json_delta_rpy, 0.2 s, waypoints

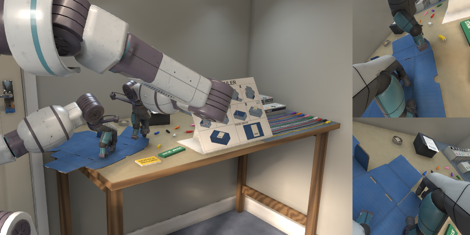R 697 -221 37, -16 2 -99, 98 -13 -16, 39, tips 24 26 133, 21 116 135, 9 54 93. L 590 -119 0, -1 -1 -100, -100 4 1, 21, tips 21 -26 133, 26 -81 133, 8 -54 93. Base. Camera -805 -580 557, 96 13 -26, 14 -99 1

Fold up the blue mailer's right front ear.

{"right": {"position": {"x": -17.5, "y": 11.2, "z": -22.7}, "rotation": {"roll": 0.7, "pitch": 4.1, "yaw": 2.3}, "grip": 0.13, "thumb": {"thumb_x": 0.1, "thumb_y": 0.2, "thumb_z": 0.1}, "index": {"index_x": 7.5, "index_y": -46.9, "index_z": -8.5}, "middle": {"middle_x": 0.3, "middle_y": -0.1, "middle_z": 0.5}}, "left": {"position": {"x": 4.5, "y": 1.0, "z": -17.3}, "rotation": {"roll": 0.6, "pitch": 0.2, "yaw": 0.1}, "grip": 0.25, "thumb": {"thumb_x": 4.2, "thumb_y": 1.1, "thumb_z": 2.6}, "index": {"index_x": -3.0, "index_y": -16.0, "index_z": 6.0}, "middle": {"middle_x": 0.0, "middle_y": 0.0, "middle_z": -0.3}}, "base": {"forward": 0.1, "left": 0.1, "turn_left": 0.0}}
